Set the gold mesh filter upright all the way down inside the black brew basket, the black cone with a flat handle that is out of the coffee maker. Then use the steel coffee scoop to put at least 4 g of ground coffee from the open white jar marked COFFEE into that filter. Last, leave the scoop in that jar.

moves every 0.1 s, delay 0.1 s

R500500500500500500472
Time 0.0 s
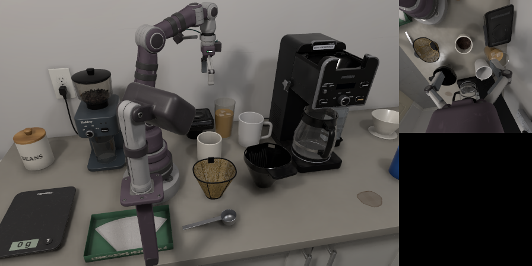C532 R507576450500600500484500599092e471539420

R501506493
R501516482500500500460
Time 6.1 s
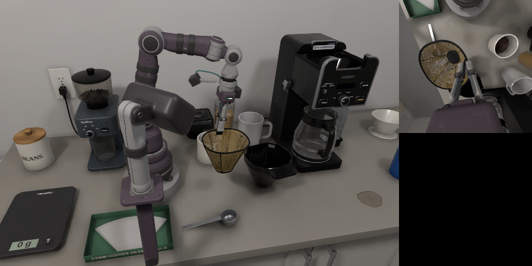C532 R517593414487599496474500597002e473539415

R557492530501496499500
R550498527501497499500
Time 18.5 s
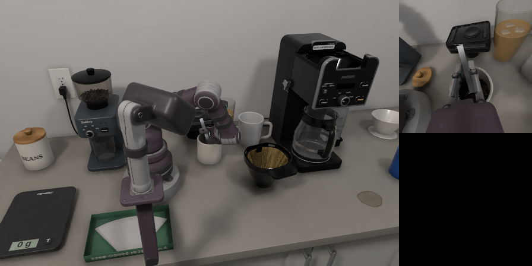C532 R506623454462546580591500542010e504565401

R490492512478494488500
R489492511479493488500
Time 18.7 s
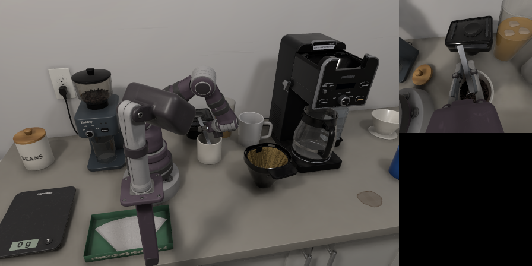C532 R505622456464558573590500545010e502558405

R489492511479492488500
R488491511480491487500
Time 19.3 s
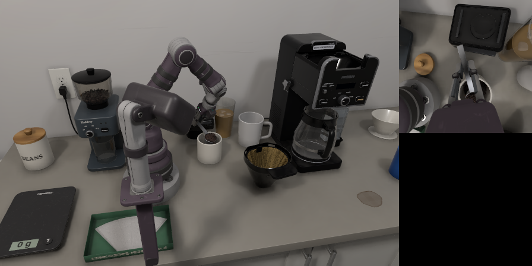C532 R499618461470585543582500557010e489545417

R506484491489491491500
R517487482494490493500
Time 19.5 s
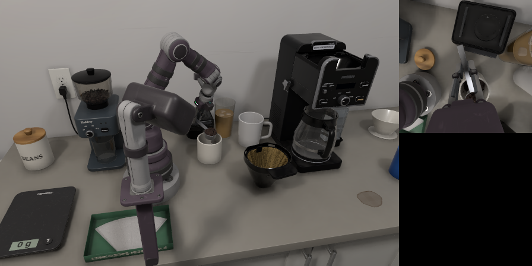C532 R498615462474590534579499562010e485543419

R525490474497489494500
R532493466500487496500
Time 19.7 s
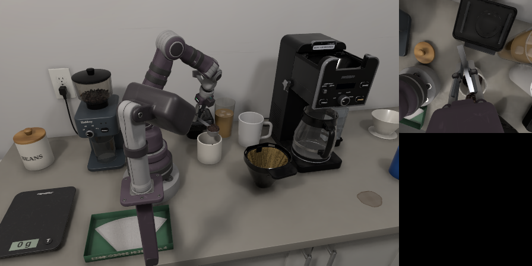C532 R500613459476593529575499566010e483542419

R536494461502485497500
R539495458503483498500
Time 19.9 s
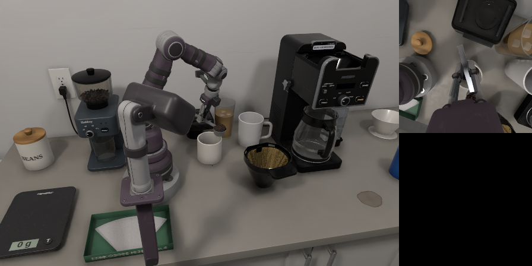C532 R504611455477594527571497571010e483543418

R539496456504482498500
R539497457504482498500
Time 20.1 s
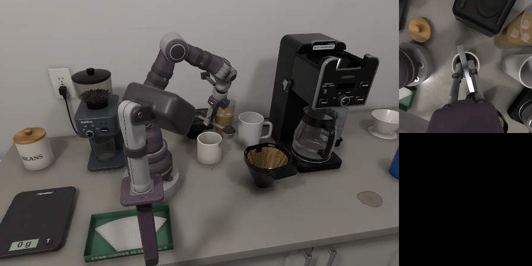C532 R510610448475593526564495576010e486544416

R538498457504483497500
R536500459503484497500
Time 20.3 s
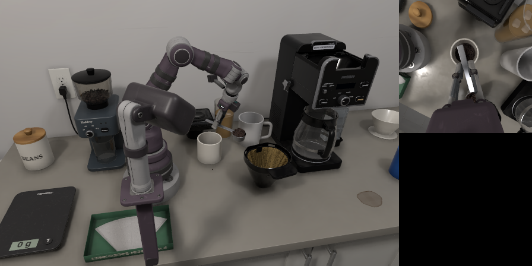C532 R518610440473593526554492584010e492547413

R534501462503485498500
R530502466503486498500
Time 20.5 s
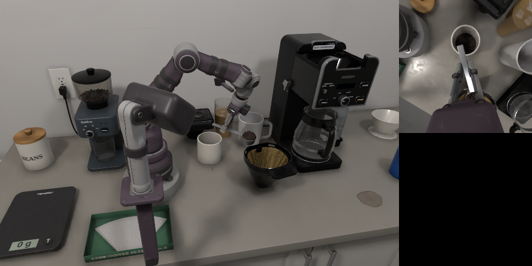C532 R522609435473593526549490587010e493549411

R525502472503488499500
R517502481502492499500
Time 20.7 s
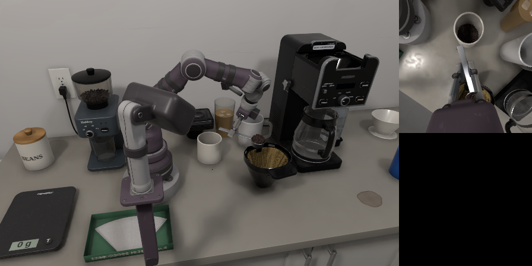C532 R527610429471592525542488590010e497553408

hold
hold
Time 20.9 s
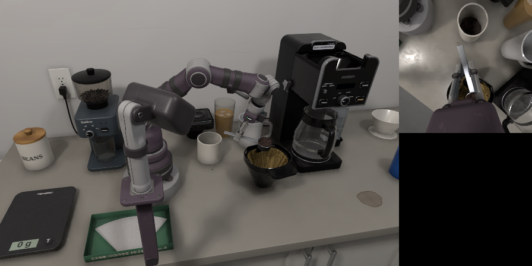C532 R530610425470592525536487592010e500556406

hold
hold
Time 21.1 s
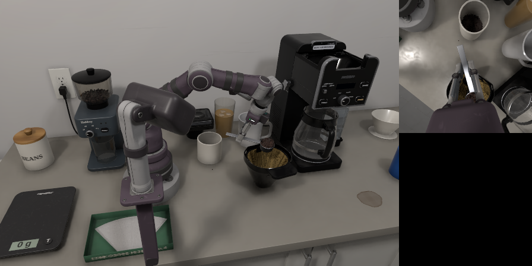C532 R531610424470592525535487593010e501557406

hold
hold
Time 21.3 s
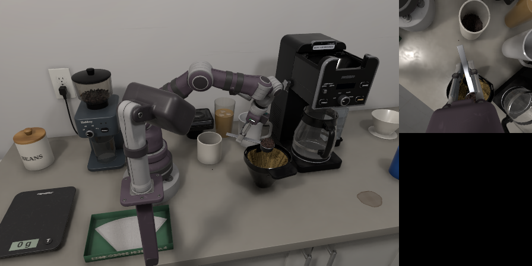C532 R531610424470592525535487593010e501557406

R501498500506502501500
R502495501512504503500
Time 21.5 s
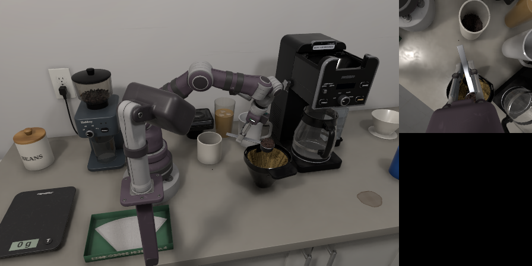C532 R531610424470592525535486593010e501557405

R502493501520507505500
R503491501525508507500
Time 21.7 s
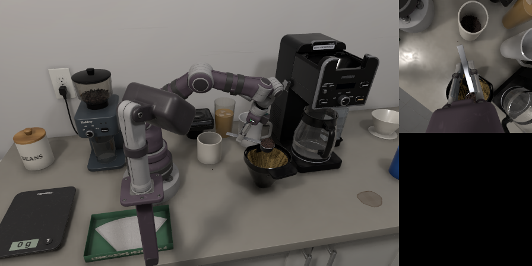C532 R532610424470591529537483591010e501558404

R504490500528509508500
R504490499529509508500
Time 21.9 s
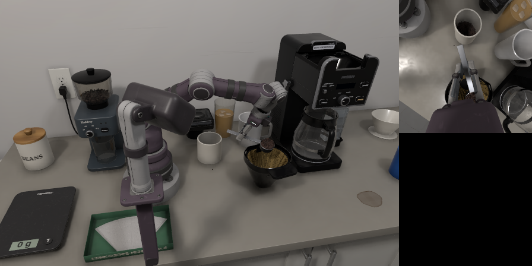C532 R532609424468585542541473587010e502561399

R504491497530510507500
R504492496529510506500
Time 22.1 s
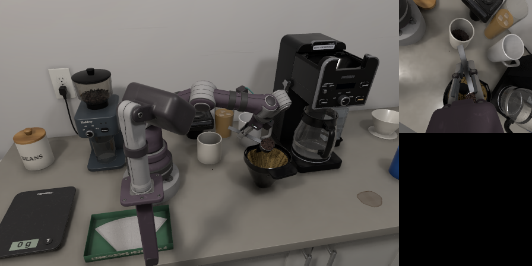C532 R533607424467576556547461580010e502566393

R504493495529509505500
R503494495528509504500
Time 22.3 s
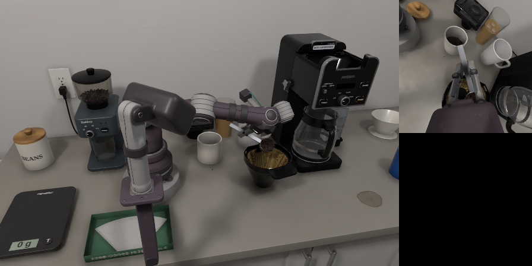C532 R533606424468564569552451570010e502571389

R503496494528509503500
R503497493528509502500
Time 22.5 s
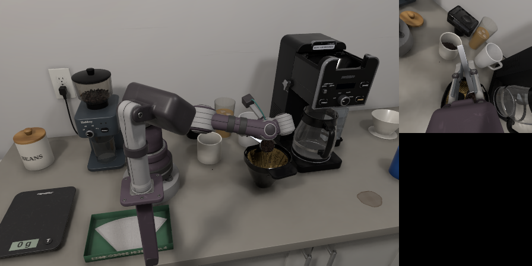C532 R534605423471549582558440556010e500579384

R503497492528509502500
R502498492527508502500
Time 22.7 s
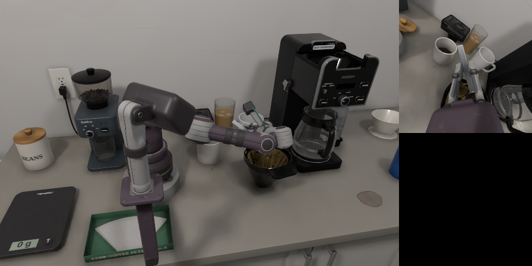C532 R534604422474539589560435546010e500581383

R502498491527508501500
R502499491527508500500
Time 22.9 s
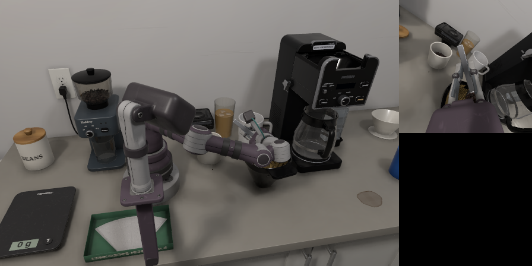C532 R534604421478524595563429533010e498587381

R501500491528509499500
R500501490528509499500
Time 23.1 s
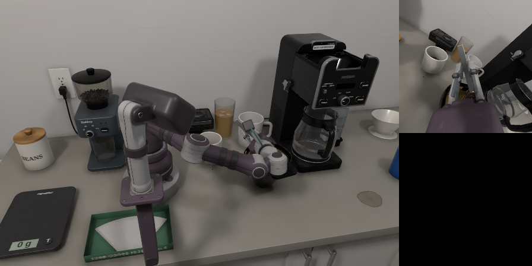C532 R535604419482510598564425519010e497592380

R500501490528509498500
R500502490527508498500
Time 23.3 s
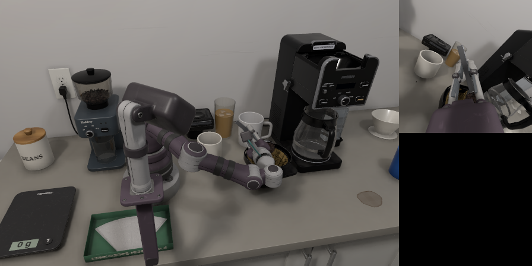C532 R535604418487495599564423504010e495598380

R500502491525507498500
R500502493521506498500e494520507
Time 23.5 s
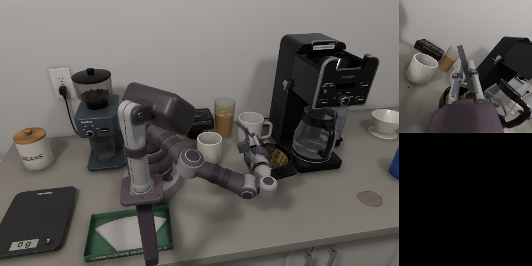C532 R535604416492480598563423489010e494603381

R500502495514505499500e496512503
Re497505500
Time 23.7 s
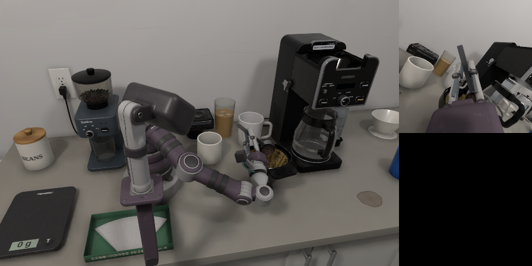C532 R535604415495467594561424477010e493607382

R500500499503501500500
hold
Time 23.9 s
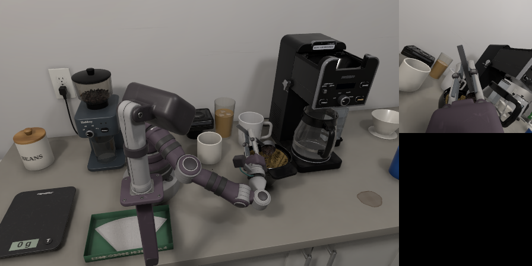C532 R535605414497462592560425471010e492608383

hold
hold
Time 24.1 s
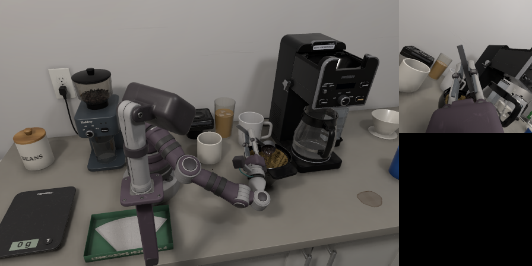C532 R535604414497461592560426471010e492608383

hold
hold
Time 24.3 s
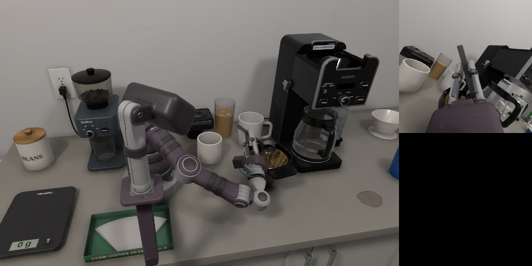C532 R535604414497461592560426471010e492608383

hold
hold
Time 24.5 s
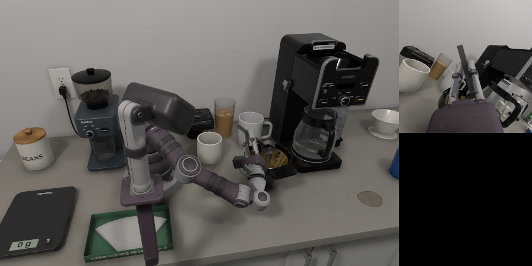C532 R535604414497461592560426471010e492608383

hold
hold
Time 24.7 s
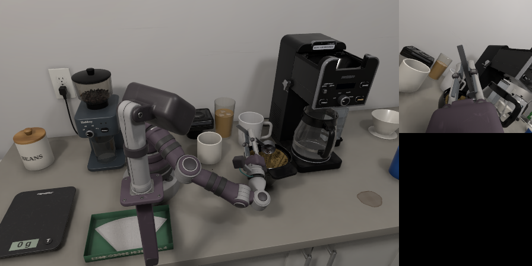C532 R535604414497461592560426471010e492608383

hold
hold
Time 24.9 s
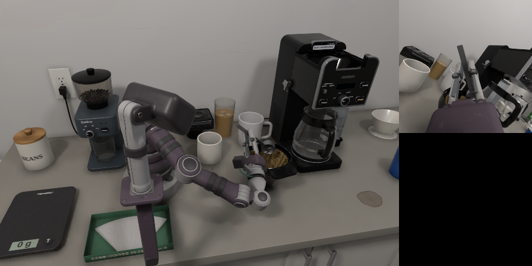C532 R535604414497461592560426471010e492608383

hold
R499496502494497502500
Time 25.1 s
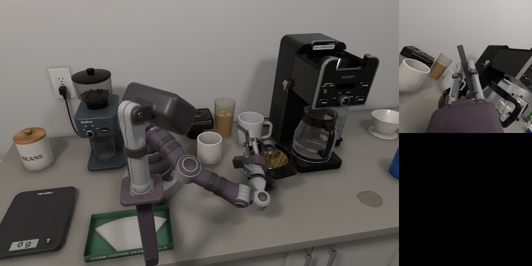C532 R535604414497461592560426471010e492608383

R498492505488493504500
R495487509480488507500
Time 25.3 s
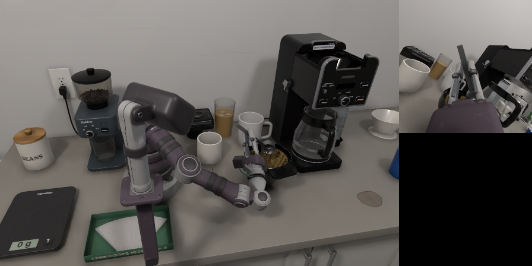C532 R535604415496464593561426473010e492606381

R492485512475484509500
R487485518472482510500
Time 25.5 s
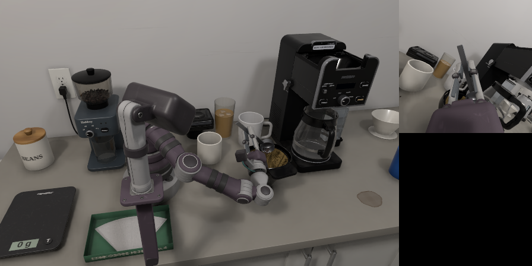C532 R534602416492471595564425482010e493604380

R481487523470481511500
R474490529469481511500
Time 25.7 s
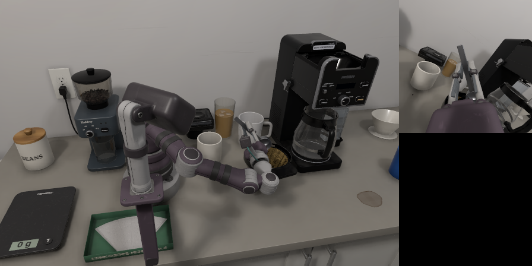C532 R533600418484485598569428500010e494598379

R469493533468480511500
R465496536468480511500
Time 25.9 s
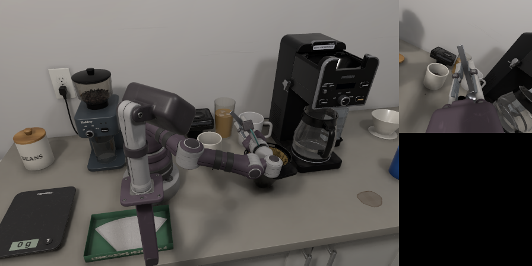C532 R529598422474500597572434519010e494590377

R464499538468480511500
R462503540468480511500
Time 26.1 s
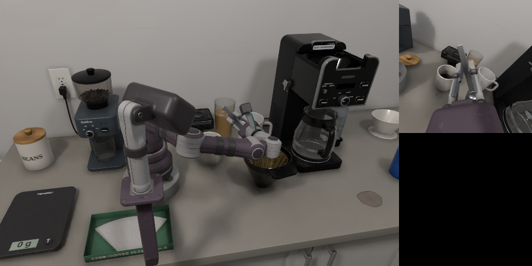C532 R524597428464514592573443538010e495583377

R461506541469481511500
R459511541469481511500
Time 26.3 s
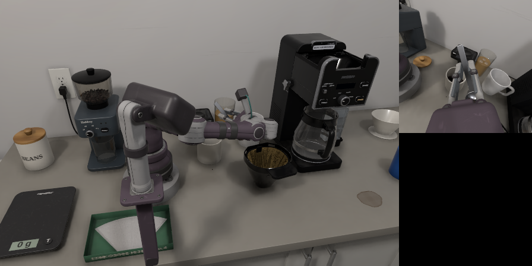C532 R518597435453527584571456555010e496576380

R459514540470482511500
R462515537473483509500
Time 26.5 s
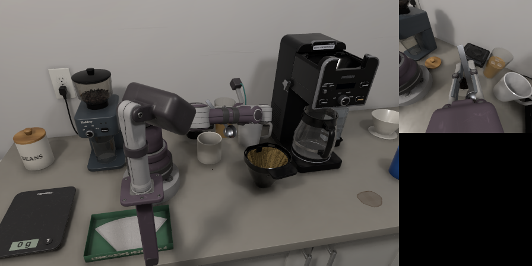C532 R512598441442537573567471568010e498571385

R468514531478486508500
R479510521486491505500
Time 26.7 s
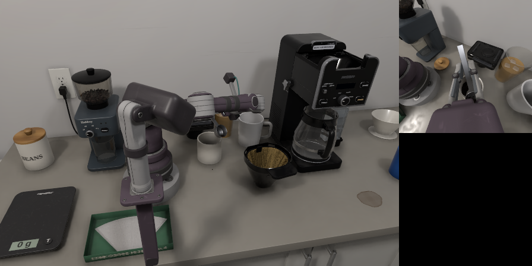C532 R506601448433544560561487578010e501568391

R488505511492495503500
hold
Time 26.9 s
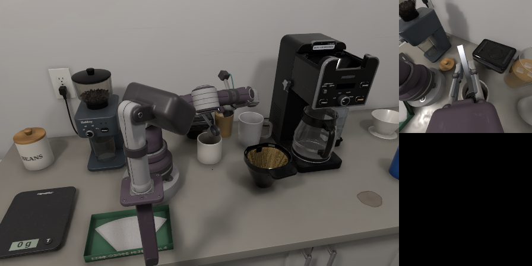C532 R502603452428547551556497583010e504567396

R498500502499499500500
R500500501
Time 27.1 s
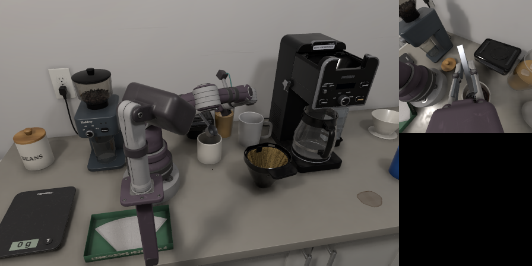C532 R501603453427548548555500583010e504567397

hold
hold
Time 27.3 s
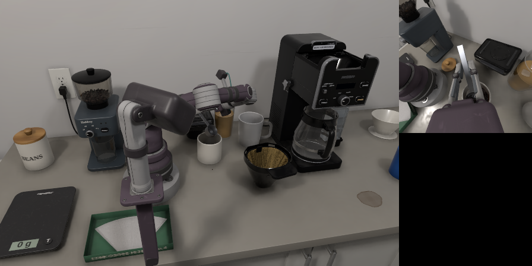C532 R501603453427548548555500584010e504567397

R500509500500500499500
R501518500499500499500
